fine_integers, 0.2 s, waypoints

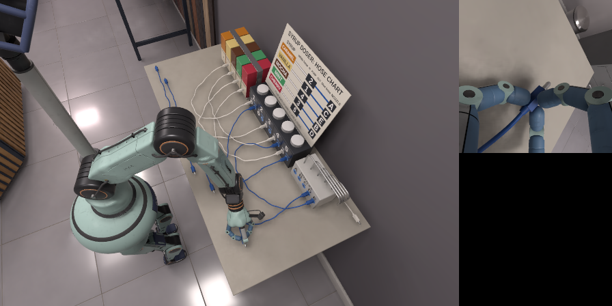R 376 -327 30, -8 -65 -75, -91 -26 32, 12, tips 0 -15 132, 10 5 130, -13 9 132. Base. Camera 247 -498 1086, 19 45 -87, 92 -40 -1
37640,-32706,3001,20534,-13686,4216,1217,0,-1523,13182,973,550,12994,-1286,927,13216,0,0,0

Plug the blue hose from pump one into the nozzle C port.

37640,-32706,5001,20534,-13729,4263,1168,0,-1421,13173,1165,667,13119,-1194,552,13084,40,0,-6
